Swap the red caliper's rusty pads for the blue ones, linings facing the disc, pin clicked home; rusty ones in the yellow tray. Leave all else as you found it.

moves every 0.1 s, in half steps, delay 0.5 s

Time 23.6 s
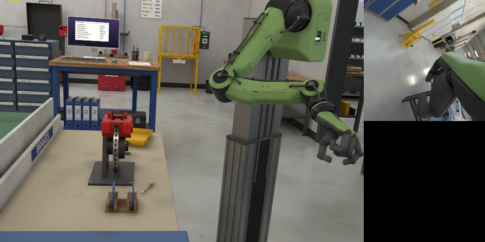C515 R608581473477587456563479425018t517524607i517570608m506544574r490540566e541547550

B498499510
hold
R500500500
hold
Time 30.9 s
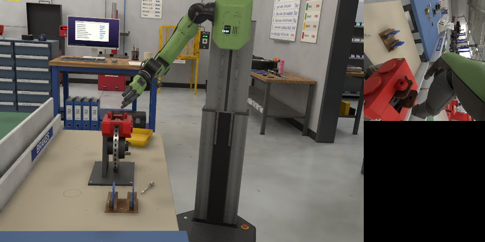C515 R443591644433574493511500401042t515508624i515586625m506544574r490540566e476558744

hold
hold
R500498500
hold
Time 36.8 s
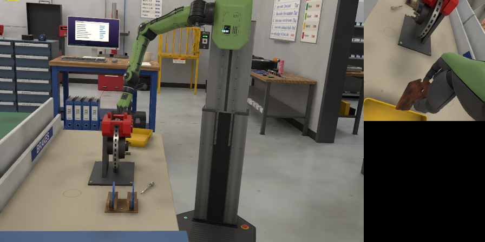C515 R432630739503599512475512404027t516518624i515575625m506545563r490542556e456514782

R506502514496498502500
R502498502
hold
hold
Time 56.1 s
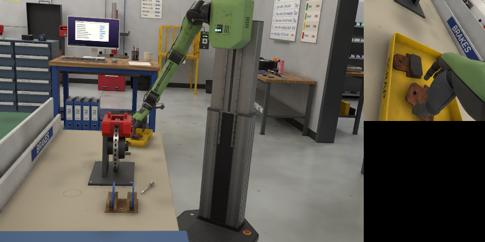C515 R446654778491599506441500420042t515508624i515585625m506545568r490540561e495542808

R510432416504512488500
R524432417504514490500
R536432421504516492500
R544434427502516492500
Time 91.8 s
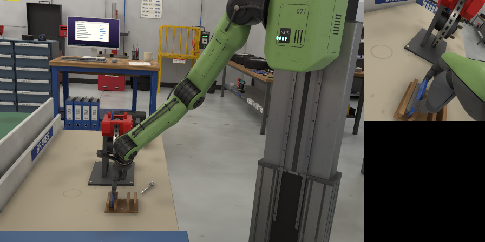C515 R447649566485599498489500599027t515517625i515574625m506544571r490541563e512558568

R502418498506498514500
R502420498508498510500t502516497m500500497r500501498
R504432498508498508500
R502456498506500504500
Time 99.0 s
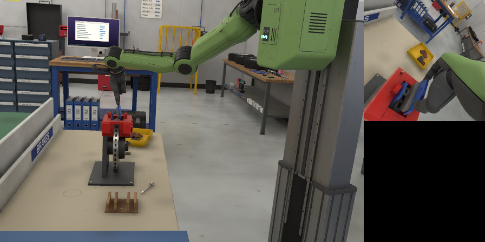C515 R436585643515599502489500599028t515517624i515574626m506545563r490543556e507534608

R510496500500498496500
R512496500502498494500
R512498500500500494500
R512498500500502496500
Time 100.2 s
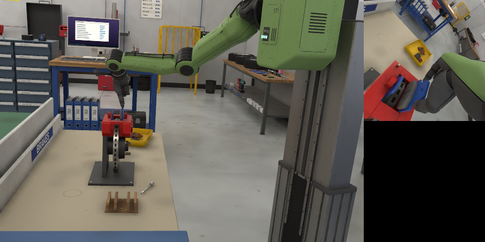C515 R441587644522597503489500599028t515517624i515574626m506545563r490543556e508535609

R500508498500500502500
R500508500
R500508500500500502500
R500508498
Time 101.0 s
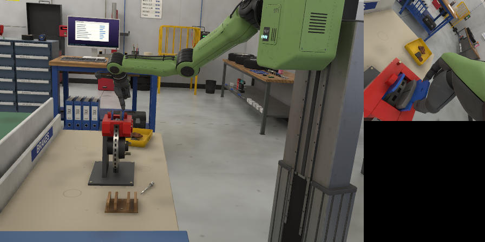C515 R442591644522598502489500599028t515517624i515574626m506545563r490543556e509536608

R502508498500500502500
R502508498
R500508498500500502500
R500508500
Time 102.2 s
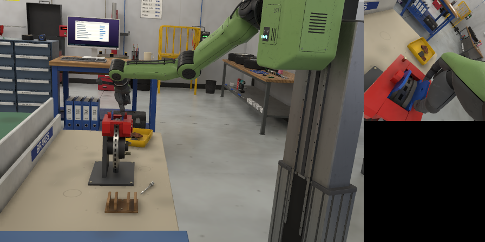C515 R442597644518598502488500599028t515517624i515574626m506545563r490543556e510538607

hold
hold
Rt500514498i502486498
R500498498t500504500i500496500
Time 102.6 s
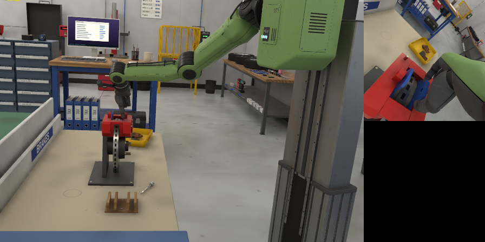C515 R442600644516599502488500599028t515517624i515574626m506545563r490543556e510539607

Rt500499500i500501500
Rt500498500i500502500
Rt500497500i500503500
R500494500t500496500i500505500m500500501r500500501
R498474500500500496500t500492500i500509500m500499505r500498505
R500450500502500492500t500494500m500500506r500499505
R508440502506500492500m500500506r500499505
R518442504510500496500t500499500m500500506r500499506
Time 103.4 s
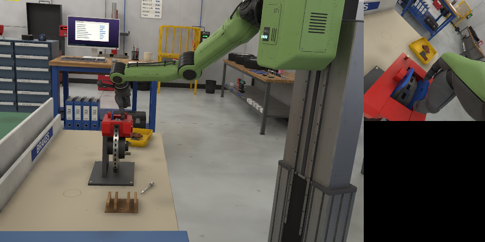C515 R442600644516599502488500599031t515515625i515577626m506545563r490543556e510539607

R542460503520494498500m500499505
R564480498526488503500r500499504
R580500484526482505500
R589514472522474505500m500500501
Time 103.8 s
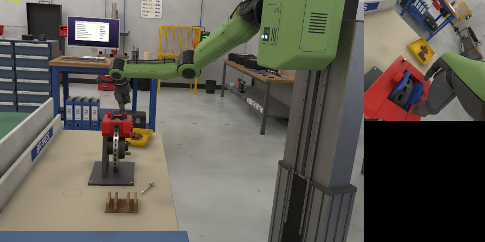C515 R442592644519598503488499599042t515508625i515585626m506544568r490541560e510537609

R589526458514470500500
R585536452506468498500
R579544450498466496500
R575552450492466494500
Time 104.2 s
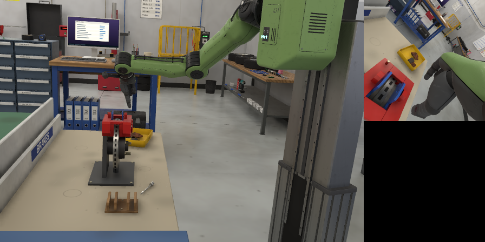C515 R452585645518596520482483597042t515507625i515586626m506543574r490540566e525540620

R565560454486468494500
R555564459482470494500
R541570465480472494500
R527578471478472493500
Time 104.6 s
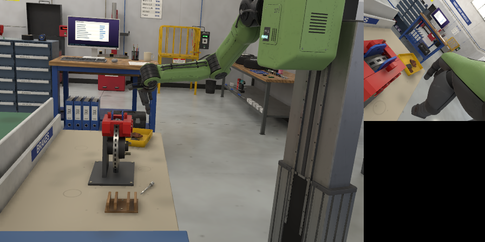C515 R471591636511594532461475588042t515507625i515586626m506543574r490540566e545538630

R513584478478472495500
R502590486478470497500
R490592492480470502500
R482590496482470504500
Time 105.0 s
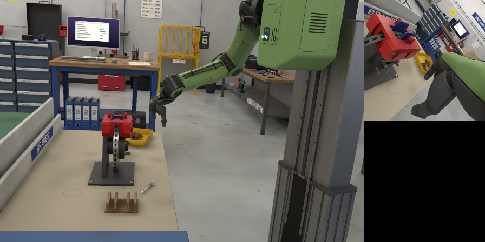C515 R485603627508597524440486578042t515507625i515586626m506543574r490540566e557536633

R478584497484472508500
R478574497486474510500
R482554498490478510500
R488536496494484508500
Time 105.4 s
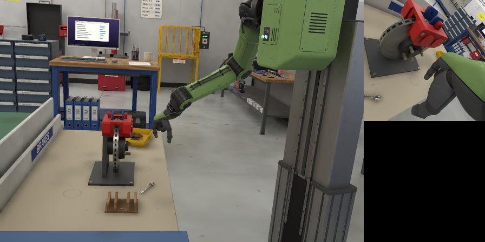C515 R487622623508599510423499564042t515507625i515586626m506543574r490540566e563542629

R494516498498490504500
hold
hold
R498500500
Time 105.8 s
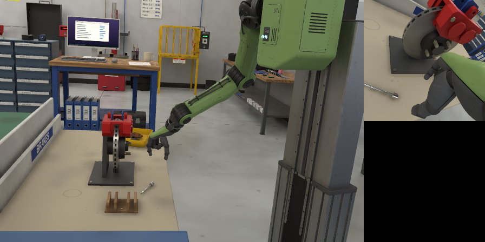C515 R482640622502600500412501548042t515508625i515586626m506543574r490540566e563549621

hold
R500504500
R500516500e500516502
R500532500e500534502
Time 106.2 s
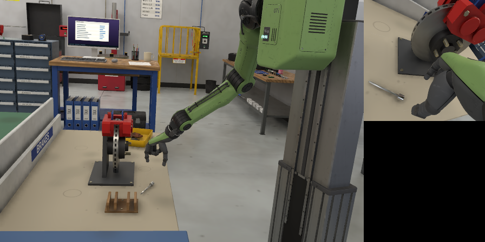C515 R481643621499600499409500542042t515508625i515586626m506543574r490540566e563551620

R500542500e500542500
R500542500e500542500
R500534498e502536504
R500516500e502520504
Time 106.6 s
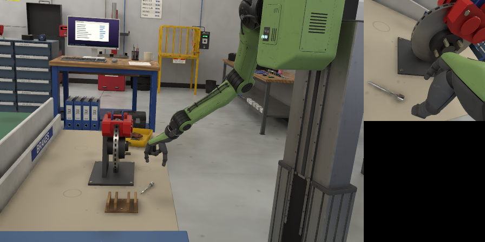C515 R481645621499600499409500542042t515508625i515586626m506543574r490540566e562552620

hold
hold
hold
hold
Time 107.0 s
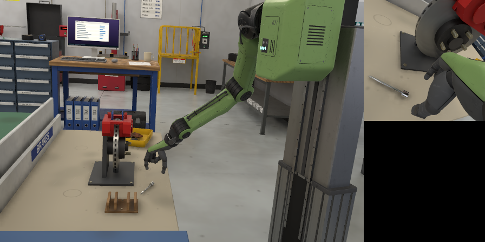C515 R481654621499600499409500542042t515508625i515586626m506543574r490540566e562561620

hold
Rt500497500i500504500
Rt500490500i500511500
Rt500484499i500517498
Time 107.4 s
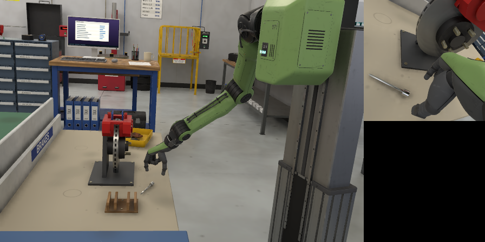C515 R481654621499600499409499542042t515508625i515586626m506543574r490540566e562561620

Rt500483498i500515497
Ri500509498
hold
hold
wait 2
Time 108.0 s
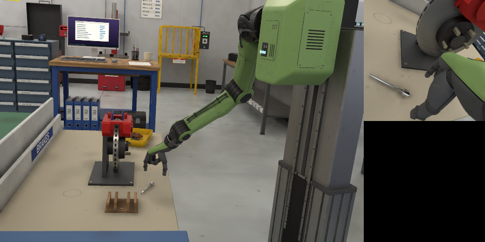C515 R481654621499600499409499542056t515499625i515596626m506543574r490540566e562562620

R500502500t500506502i500494502
R500504500498502500500t500516501i500485501
R498502498t500516499i500485500
R498500498500500500500i500489496
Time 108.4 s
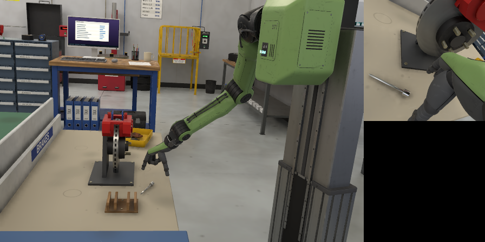C515 R481654621499600499409499542072t515488623i515605624m506543574r490540566e562562620

Rt500507493i500489486
Rt501510487i501488483
Rt500511485i501490487
Rt501512488i502491494
Rt500506496i500501500
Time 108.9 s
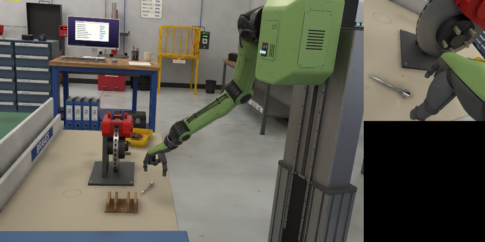C515 R481655621499600498410500543047t515504623i515589624m506543574r490540566e562562620

Rt500504498i500497499m500500499r500500499
Rt500504500i500496500m499500500r500501500
Rt501503499m499500500r500500501
Rm500500501r500500501
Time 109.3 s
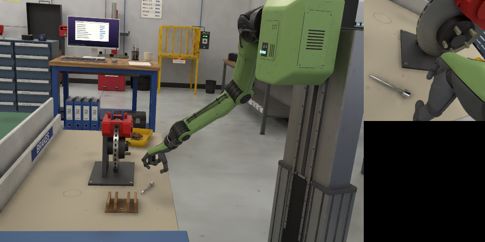C515 R481655621499600498410500543028t516516608i516575608m506543574r490540566e562562619

Rt500502500i500499500
Rt500500499i501497499m501500499r500500499
Rt500505498i501493497m500500497r500500497
R498510494498498500500t500501500i500501500m500500499r500500499
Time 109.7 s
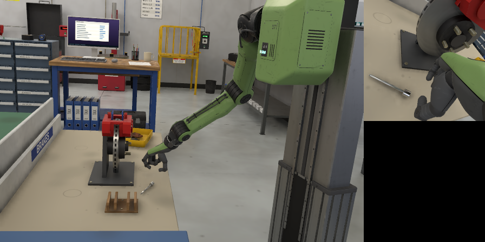C515 R481655621499600498410500543021t516522607i517571608m506543574r490541566e562562619

R492530484498496500500m500500501r500500501
R490544482498496500500t500498501
R490548484498496500500
R494546488498496500500
R498540494498498502500
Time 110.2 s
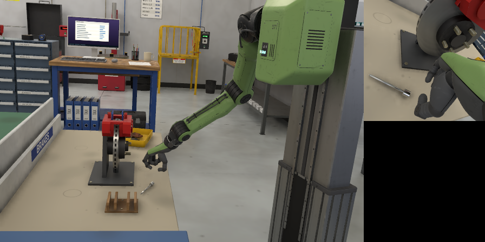C515 R480655621498600498409499542014t517525605i518566606m506543572r490540564e562563619

R500530500
R500522500498500500500
R500512500
R500506500500500500500
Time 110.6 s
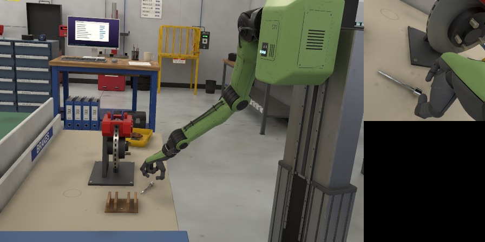C515 R479665617499600496408500539018t517524606i517570608m506543574r490540566e557569610

R500500500
hold
hold
hold
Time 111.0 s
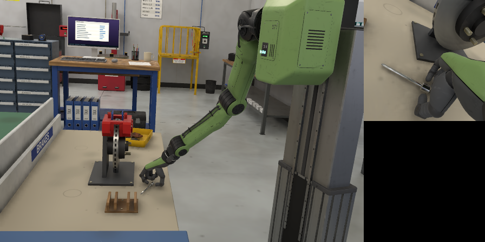C515 R479671617498600495408500539018t517524606i517570608m506543574r490540566e554571606

R498500500
R498502502
hold
R500500500
hold
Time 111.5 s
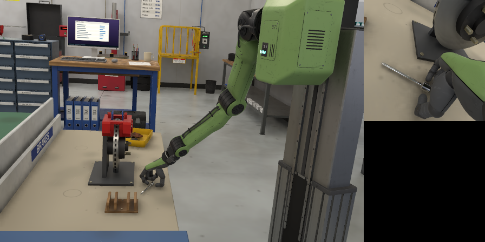C515 R479671617498600495408500539018t517524606i517570608m506543574r490540566e554571606

hold
Rt501505500i501495500
hold
Ri500495500
Rt500502500i500495500
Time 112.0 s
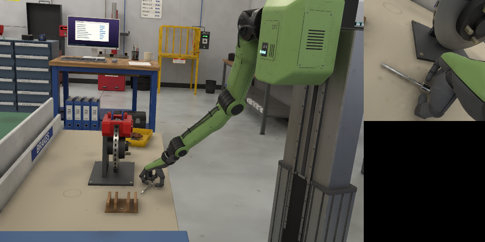C515 R479671617498600495408500539018t517524606i517570608m506543574r490540566e554571606

Rt500501500i500495500
Rt500501500i501495500
Rt500503500i501495500
Rt500504500i501495500
Rt500504500i500495500
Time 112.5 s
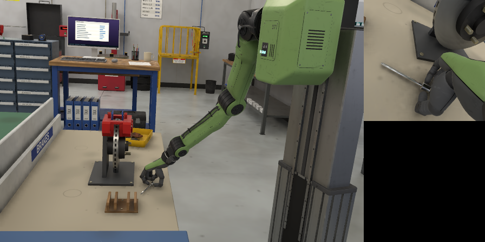C515 R479671617498600495408500539011t518529606i517565608m506543574r490540566e554571606

Rt500504498i500496498r500500499
Rt501513493i502488492m500500497r500500497
Rt503521487i505481485
R500498500t503522487i505480485m500500497r500500497
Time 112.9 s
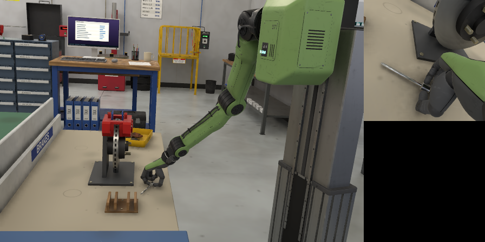C515 R479671617498600495408500539006t518531607i519559608m506543574r490540566e554571606

R500486500t503522487i505478485m500500497r500500497
R500476500m500500497r500500497
R500470498500500502500m500500497r500500497
R502466500m500500497r500500497
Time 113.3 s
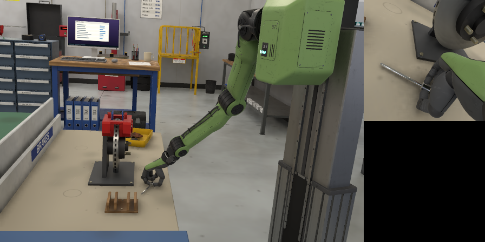C515 R479671617498600495408500539002t517533605i518558607m506544572r490540564e554571606

R502462500
R500462500500500502500m500500497r500501497
R500476498
Rm500500497
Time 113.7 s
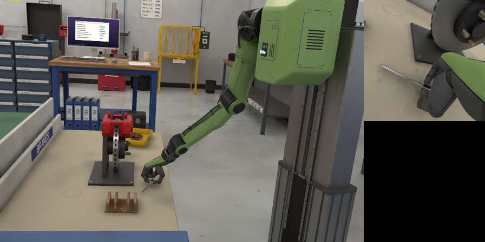C515 R479668617498600495408500539002t517534605i518558607m507544569r490540561e556570608

Rm500501498r500501499
hold
hold
Ri505478484m500501499r500501499
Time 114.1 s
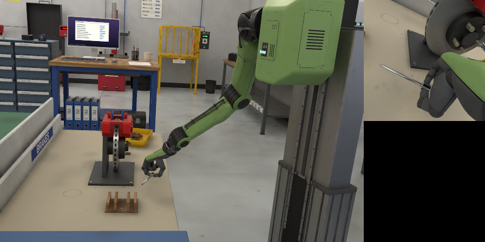C515 R479660617496600495408498539001t517534605i518558608m507544565r490541557e560566615

B500500494
B500500480
B500500462
R502500502 B500500447
R504500504 B500500439
B500500439
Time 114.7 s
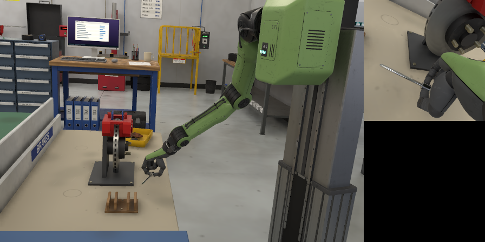C515 R479660617496600495408498539002t517535605i518558608m507545563r490543556e561566615

B500500445
B500500457
R498498498 B500500474
hold
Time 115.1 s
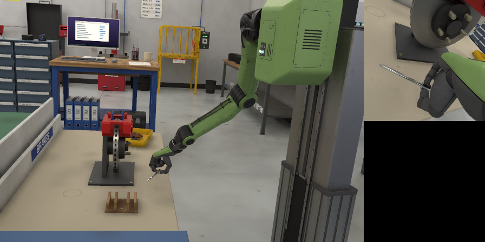C515 R490660631496600496414499550002t517535605i518558608m507545563r490543555e573566619

R496500498
hold
hold
hold
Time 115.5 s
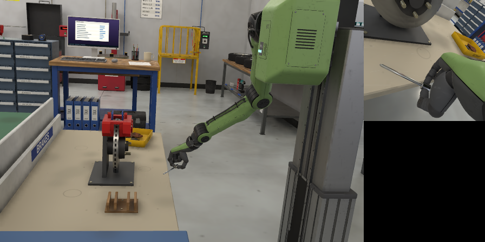C515 R507660646495600496422498563002t517535605i518558608m507545563r490543555e585566621

hold
R482476506500510500500
R462450511500522500500
R450432513500530500500
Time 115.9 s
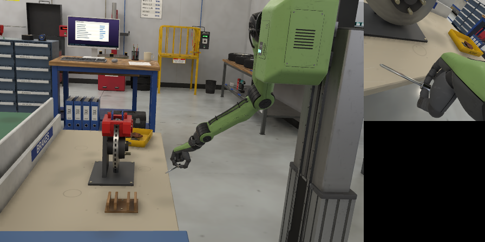C515 R507660646495600497423498563002t517535605i518558608m507545563r490543555e585566620

R450424511502534500500
R452416509502536502500
R458414507502536504500
R464412505504534506500
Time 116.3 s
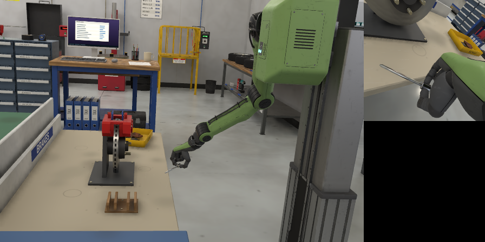C515 R504656647495600497426498567002t517535605i518558608m507545563r490543555e583565622

R470410503504534506500
R474410499504534506500
R478410497504534506500
R480412496504534508500t503521488i505477483
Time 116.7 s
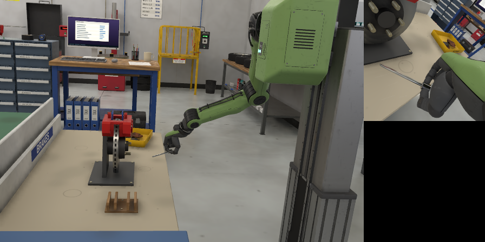C515 R494639649493600499446497584002t517535605i518558608m507545563r490543555e578562627

R482420496504530508500
R478436493502522504500
R472454493498516502500
R468480493496508502500
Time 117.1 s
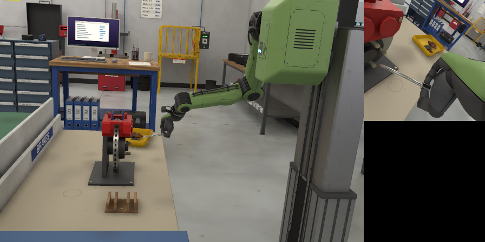C515 R487620650489599504469492595002t517535605i518558608m507545563r490543555e573559630

R466498495494502500500
R468506497494500500500
R470506497494500500500
R482504498
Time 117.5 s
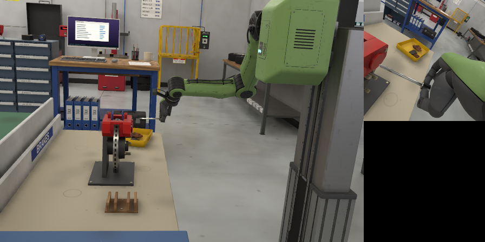C515 R482604649485598509489490599002t517534606i519558608m507545562r490543555e565559630

R492500498
hold
hold
hold
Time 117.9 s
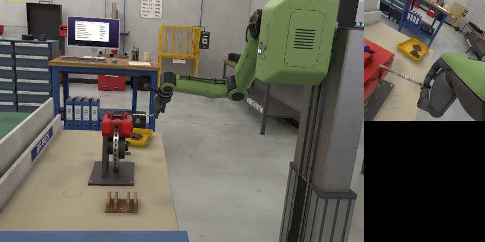C515 R475603648485599505492494599002t517534606i519558608m507545563r490543555e558561626

R498500502
R496500502
R494500500
R494500498
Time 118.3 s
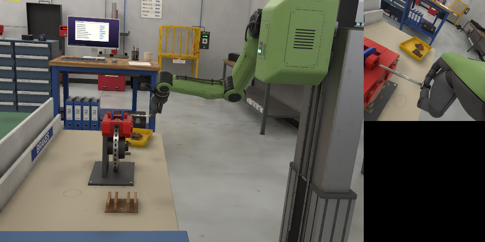C515 R473604647485599504492495600002t517534606i519558608m507545563r490543555e557561626

R494500498498500500500
R492500498
R492500500
R490500500
